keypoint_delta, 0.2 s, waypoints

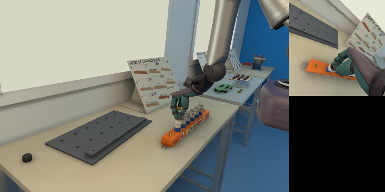R 159 318 790, -2 100 1, -64 -2 77, 0, tips 16 43 122, 23 53 123, 6 52 123, -9 40 63, -21 40 57. Base. Camera 418, 2 29 96, 100 -6 0

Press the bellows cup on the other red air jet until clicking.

R501499498509501493501501502t499494502i501506503m500505503r500500503l500500502 B500500500
